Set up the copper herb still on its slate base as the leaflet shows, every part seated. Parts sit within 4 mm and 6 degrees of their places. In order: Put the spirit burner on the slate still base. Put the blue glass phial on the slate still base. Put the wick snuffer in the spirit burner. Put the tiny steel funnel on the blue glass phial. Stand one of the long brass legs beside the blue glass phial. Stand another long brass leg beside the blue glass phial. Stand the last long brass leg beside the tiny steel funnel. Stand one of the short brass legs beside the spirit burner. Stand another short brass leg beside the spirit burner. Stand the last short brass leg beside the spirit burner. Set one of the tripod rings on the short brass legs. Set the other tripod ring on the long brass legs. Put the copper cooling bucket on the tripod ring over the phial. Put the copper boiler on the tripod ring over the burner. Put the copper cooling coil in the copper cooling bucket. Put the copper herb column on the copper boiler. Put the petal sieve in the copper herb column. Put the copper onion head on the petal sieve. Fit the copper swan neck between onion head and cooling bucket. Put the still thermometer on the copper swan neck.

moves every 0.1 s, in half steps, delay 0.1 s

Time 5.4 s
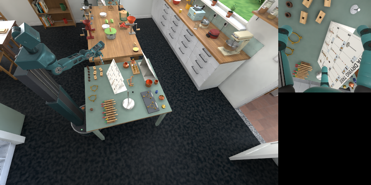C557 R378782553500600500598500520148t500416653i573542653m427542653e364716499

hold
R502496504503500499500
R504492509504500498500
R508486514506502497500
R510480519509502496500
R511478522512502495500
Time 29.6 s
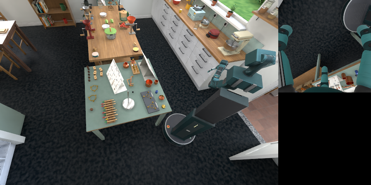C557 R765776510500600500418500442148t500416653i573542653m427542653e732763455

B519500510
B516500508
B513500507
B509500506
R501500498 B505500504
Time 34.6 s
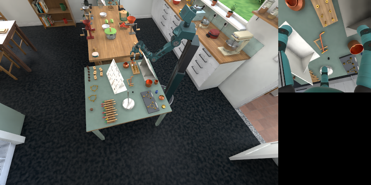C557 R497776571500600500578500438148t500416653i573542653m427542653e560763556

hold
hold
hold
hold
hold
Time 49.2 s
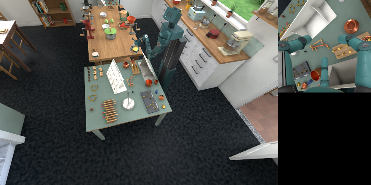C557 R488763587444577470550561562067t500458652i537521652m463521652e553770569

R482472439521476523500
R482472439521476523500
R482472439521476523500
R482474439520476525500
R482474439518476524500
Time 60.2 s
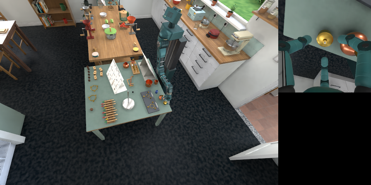C557 R609843436500600499481501598068t500458652i537521652m463521652e581777514

hold
R500500500
hold
R500502500
R500516500503500499500
R500530500
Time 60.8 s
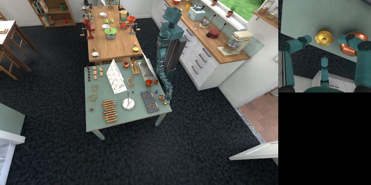C557 R609844436500600500480500598068t500458652i537521652m463521652e581777514

R500544500
R500548500t500502500i498499500m502499500
R500542500t500506499i492495499m508495499
R500532500t500501500i499499500m501499500
R500518500t500507499i491495498m510495498
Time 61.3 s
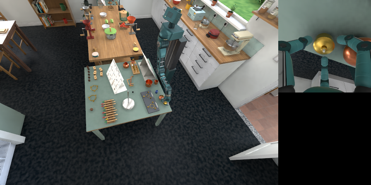C557 R609855436500600501480499598058t500462652i532519652m468519652e582776511

Rt500498501i502501501m498501501
hold
Rt500501501i500500501m500500501
Rt500505500i496498500m504498500
hold
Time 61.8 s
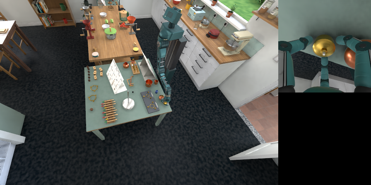C557 R609856436500600500480500598055t500464653i531518652m469518652e582776511

Rt500505500i496497500m504497500
Rt500503499i497498499m503498499
Rt500512496i485491494m515491494
Rt500522491i474485486m527485486
R500500500t500527488i468482482m532481481
Rt500526489m531482482
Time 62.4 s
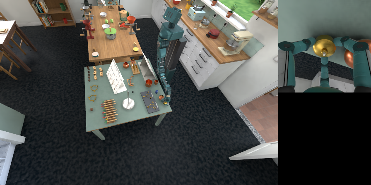C557 R609856436500600500480500598044t500469652i526515651m474515651e582776511

Ri470483483
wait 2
R500490500500502500500
R496478500500506500500
R481460494500512500500
R461446487500520500500
R434448479500528500500
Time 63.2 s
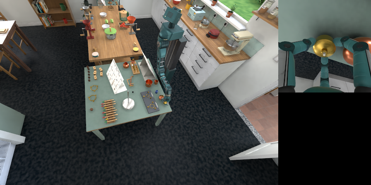C557 R605849435500600500488500599044t500469652i526515651m474515651e581776513

R413462471500534500500
R400480466502538501500
R394490463502538501500
R390496463500536500500
R392500464499536502500
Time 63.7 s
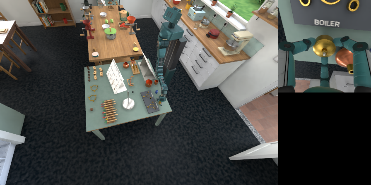C557 R583843427501600501517499599044t500469652i526515651m474515651e576775508

R403504468499534502500
R418510474499528502500
R445514483499518502500
R472512489499510502500
R490508497
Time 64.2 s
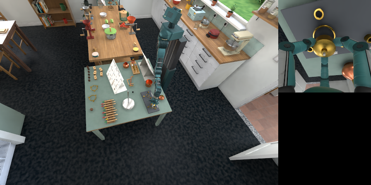C557 R563846421501600500540499592044t500469652i526515651m474515651e571773501

hold
hold
hold
R500502500
R497504501
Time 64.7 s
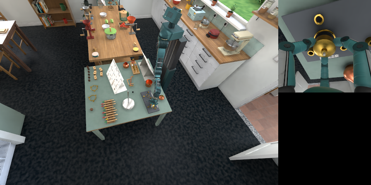C557 R562846421501600500540500591044t500469652i526515651m474515651e571773501

R496506500
R496508500
R497508501
R499508502
R499510502
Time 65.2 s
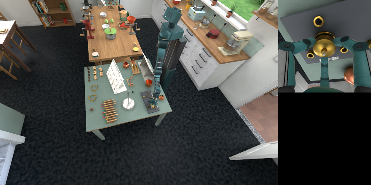C557 R561849421501600500540500591044t500469652i526515651m474515651e571772500

R500510500
R500508500
R500506500
hold
R500502500498500499500
